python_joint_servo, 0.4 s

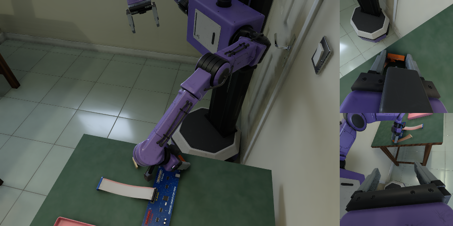R joints 140 63 67 125 127 55 -27, 403 -60 325, 16 78 -60, 92 -35 -21, 94. L joints 107 17 -5 49 132 118 -51, 493 410 22, -64 -4 -77, -7 100 0, 56. Torso joints 673. Camera 752 795 805, -32 -59 -74, -88 48 0
right.servo_j([2.450, 1.108, 1.162, 2.187, 2.215, 0.958, -0.463])
right.gripper.move(0.094)
left.servo_j([1.865, 0.289, -0.085, 0.863, 2.296, 2.060, -0.886])
left.gripper.move(0.056)
torso.move(0.673)

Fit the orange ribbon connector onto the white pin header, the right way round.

left.servo_j([1.864, 0.289, -0.084, 0.861, 2.296, 2.062, -0.887])
left.gripper.move(0.050)
